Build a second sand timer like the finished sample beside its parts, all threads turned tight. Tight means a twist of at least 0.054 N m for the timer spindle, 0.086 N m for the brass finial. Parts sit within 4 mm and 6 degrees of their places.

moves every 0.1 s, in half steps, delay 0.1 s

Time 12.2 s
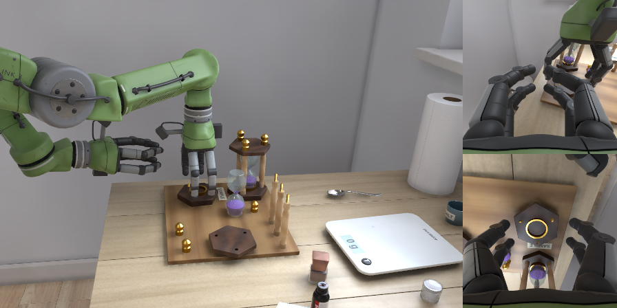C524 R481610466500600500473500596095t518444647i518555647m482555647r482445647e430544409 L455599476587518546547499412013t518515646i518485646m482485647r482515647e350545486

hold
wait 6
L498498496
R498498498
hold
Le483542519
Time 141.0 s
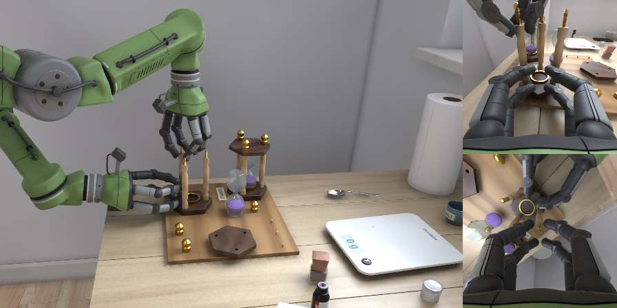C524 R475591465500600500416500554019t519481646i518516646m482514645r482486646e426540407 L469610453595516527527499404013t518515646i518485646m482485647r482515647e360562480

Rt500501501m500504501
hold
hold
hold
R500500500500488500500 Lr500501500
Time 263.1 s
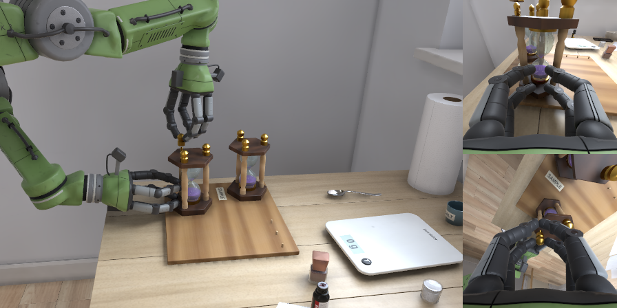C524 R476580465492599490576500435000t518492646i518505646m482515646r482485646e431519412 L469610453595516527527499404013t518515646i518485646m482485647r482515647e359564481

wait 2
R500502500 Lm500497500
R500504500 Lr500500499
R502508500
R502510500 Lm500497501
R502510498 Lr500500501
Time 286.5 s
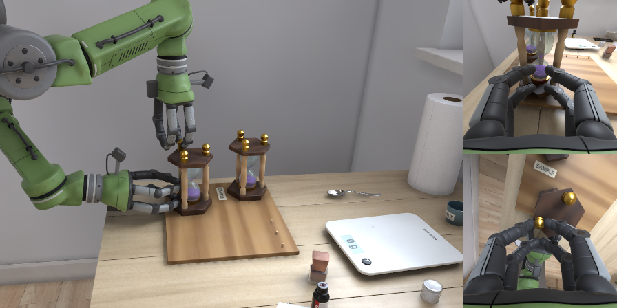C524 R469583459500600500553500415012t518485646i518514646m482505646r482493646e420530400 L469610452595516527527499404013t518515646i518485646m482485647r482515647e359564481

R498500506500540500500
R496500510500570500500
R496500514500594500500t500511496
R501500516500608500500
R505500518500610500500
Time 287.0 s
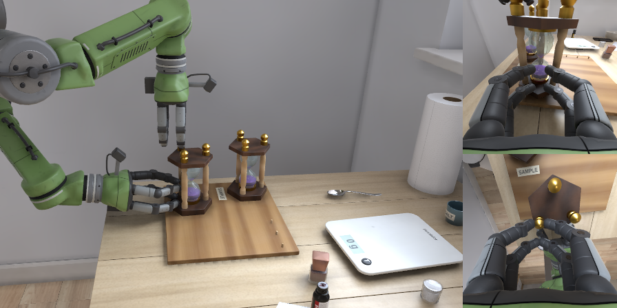C524 R468583461500600500497500400012t518486646i518513646m482504646r482494645e420533402 L469610452595517527527499404013t518515646i518485646m482485647r482515647e359564481

R507500516500610500500 Lr500501500
R510500514500610500500
R514500512500612500500 Lm500498501
R516500509500612500500
R518500505500612500500
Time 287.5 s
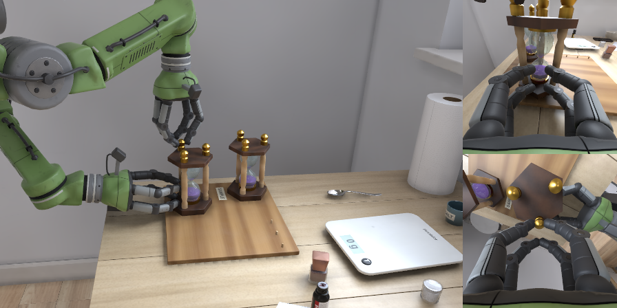C524 R471583465500600500408500461012t518486646i518513646m482504646r482494645e424536407 L469610453595516527527499404013t518515646i518485646m482485647r482515647e359564481

R518500503500610500500
R518500499500610500500
R518500495500610500500
R514500494500592500500
R510500494500568500500t500509496i500486494m500487493r500512494
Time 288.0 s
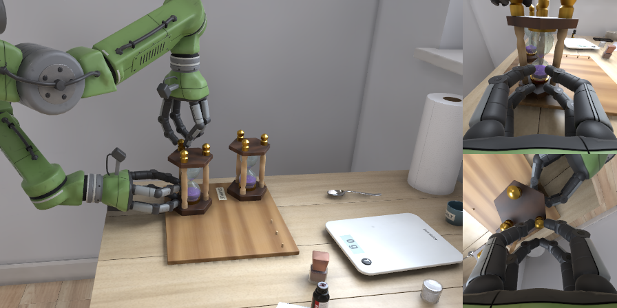C524 R475583465500600500413500548012t518486646i518513646m482504646r482494645e427538408 L469610453595516527527499404013t518515646i518485646m482485647r482515647e359564481

R506500494500540500500t500504499i500494498m500494498r500505498
R504500498500518500500t500499500i500501500m500501500r500499500
R500500500500488500500t500499500i500501500 Lr500502500
R496500502500460500500t500498500i500501500m500502500r500499500
R492500504500430500500t500498500i500502500m500502500r500498500 Lm500499500
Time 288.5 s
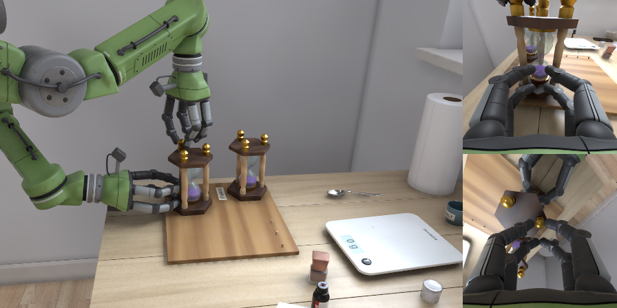C524 R476583465500600500419500559016t518484647i518516647m482506646r482491646e427539408 L469610453595516527527499404013t518515646i518485646m482485647r482515646e359564481

R488500506500404500500t500496500i500504500m500505500r500495500
R484502503500392500500t500496500i500505500m500512500r500491500
R482502499500388500500t500498500r500491500
R484500497500388500500i500501500 Lm500498501r500501501
R486500494500388500500i500499500r500497501
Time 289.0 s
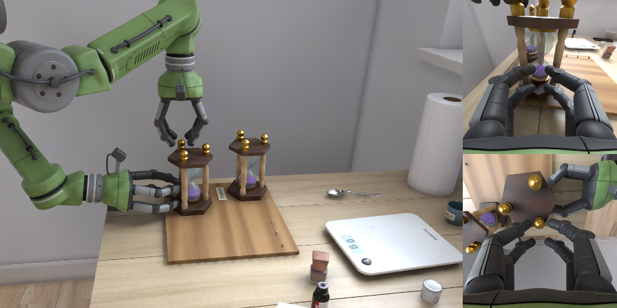C524 R472583465500600500403500476025t518480647i518521647m482517646r482483646e425537407 L469610453595516527527499404013t518515646i518485646m482485646r482515646e359564481

R488500490500388500500
R490500486500388500500m500501500
R491500484500388500500
R495502482500388502500
R499502482500388502500e493480484 Le500500502
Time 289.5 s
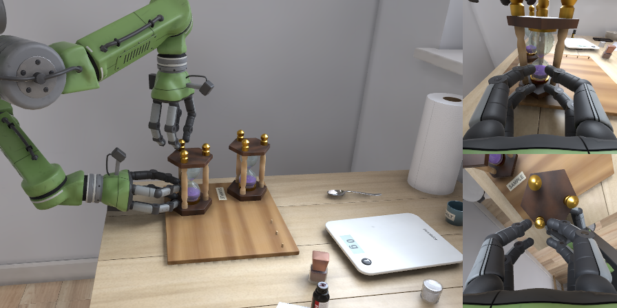C524 R469583462500600500472500404023t518480647i518519647m482519646r482481647e421535404 L469610452595516527527499404013t518515646i518485646m482485646r482515647e359564481

R501500482500390500500t500502500i500498500m500499500r500502500
R504500486500408500500t500505500i500495500m500496500r500506500
R506500490500432500500t500505500i500495500
R504500496500462500500t500505500i500495500m500496500r500506500
R502500498500486500500t500501500i500495500m500495500r500506500 Lm500498502
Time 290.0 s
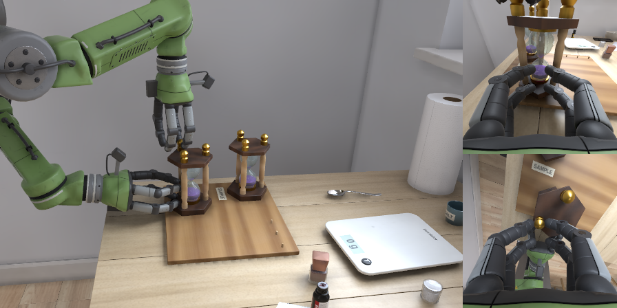C524 R469583459500600500551500414015t518484647i518515647m482516646r482486647e420531401 L469610452595516527527499404013t518515646i518485646m482485646r482515647e359564481

Ri500499500r500506500
Rm500495500r500506499
Rm500495500r500506499
R502502500m500495500r500504500
Rm500495500
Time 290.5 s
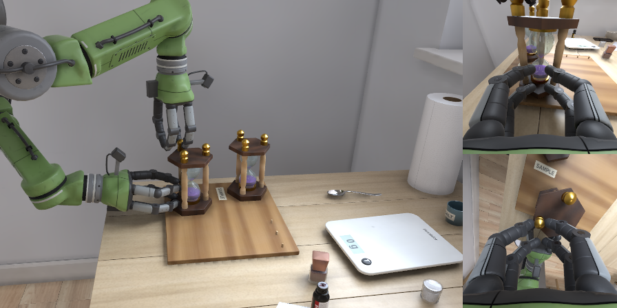C524 R469583459500600500553500415015t518484647i518515647m482510647r482494646e420531400 L469610453595516527527499404013t518515646i518485646m482486647r482516647e359564481

Rm500495500
Rt500505498i500492497m500494497r500506497 Lm500497501r500499500
Rt500510496i500486494m500489494r500512493 Lr500499500
Rt500513495i500481492m500485491r500517491
hold
R500500502500514500500i500483493
R498500504500534500500
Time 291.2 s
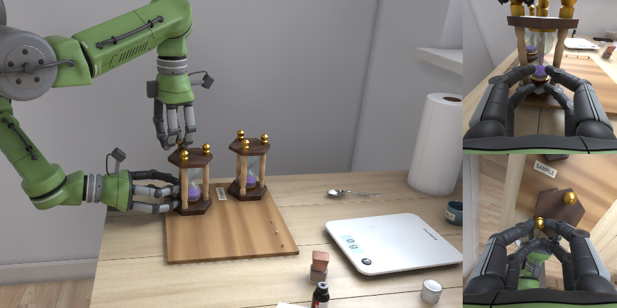C524 R469583459500600500550500413011t518486646i518513646m482507646r482496646e420531401 L469610452595516527527499404013t518515646i518485646m482485647r482515647e359564481

R496500508500564500500 Lm500497500
R496500514500590500500
R501500516500606500500
R505500516500610500500
R507500516500612500500 Lr500501500
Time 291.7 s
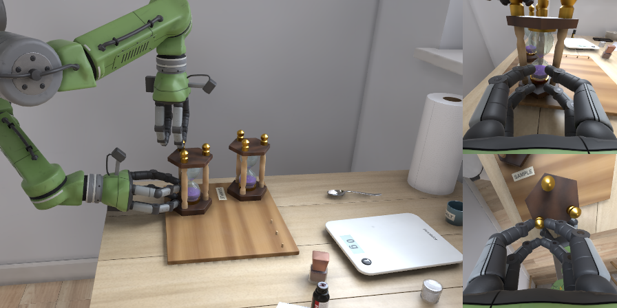C524 R469583462500600500481500402011t518486646i518513646m482507646r482496646e421533403 L469610452595516527527499404013t518515646i518485646m482484646r482515647e359564481

R511500516500612500500 Lm500498501
R514500514500612500500
R516500509500610500500 Lr500501500
R518500505500610500500
R518500503500610500500
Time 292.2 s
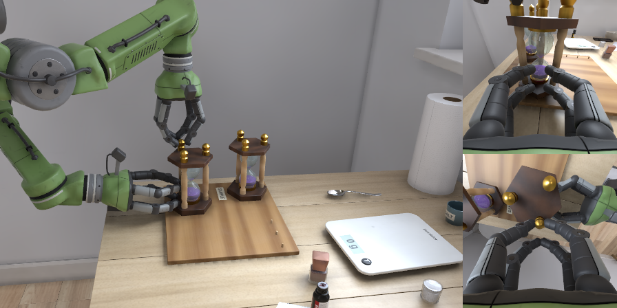C524 R471583465500600500406500466011t518486646i518514647m482507646r482496646e424536407 L469610453595516527527499404013t518515646i518485646m482484646r482515646e359564481

R518500499500612500500
R518500495500610500500 Lm500499501
R516500493500596500500
R512500492500572500500t500510496
R506500494500546500500t500505498i500492497m500493497r500507497 Lm500499501
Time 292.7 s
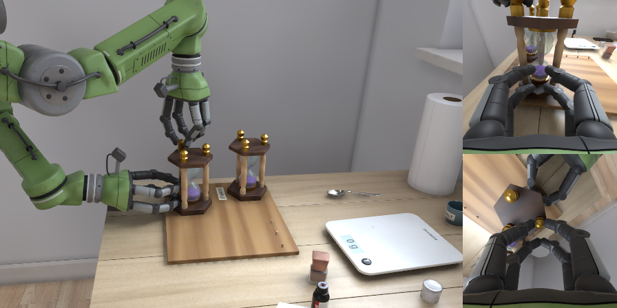C524 R476583465500600500418500557011t518486646i518514647m482507646r482496646e427539408 L469610453595516527527499404013t518515646i518485646m482485647r482515646e359564481

R504500498500524498500t500499500i500500501m500500501r500500501
R500500500500494500500i500501500m500501500r500499500
R496500502500466500500t500499500i500502500m500501500r500498500 Lr500501501
R492502504500436500500t500498500i500502499m500502499r500498499
R488502504500408500500t500497499i500503499m500503499r500497499
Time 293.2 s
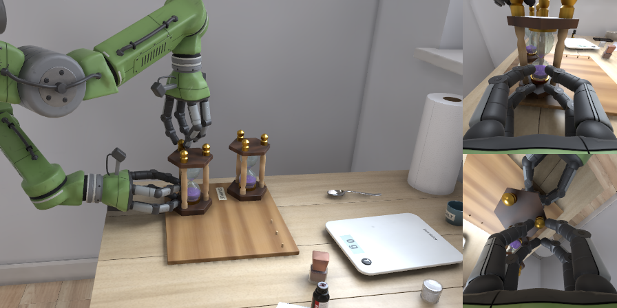C524 R475583465500600500413500549016t518484647i518516647m482509646r482493646e427539408 L469610453595516527527499404013t518515646i518485646m482485647r482515647e359564481

R486500502500392500500t500494500i500505500m500509500r500489500
R484500501500388500500t500496500i500503500m500509500r500488500
R484500499500388500500t500499500i500501500m500507501r500490501
R484500495500388500500m500504501
R486500490500388500500
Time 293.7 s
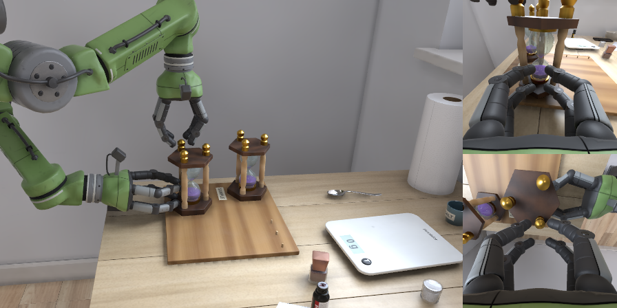C524 R471583465500600500408500460024t518480646i518520647m482518646r482482646e424537407 L469610453595516527527499404013t518515646i518485646m482485647r482515647e359564481

R488502488500388500500m500501500e488482486 Lr500501500e500500500
R491502484500388500500
R495500482500388500500
R499500482500388500500
R501500484500388500500r500501500
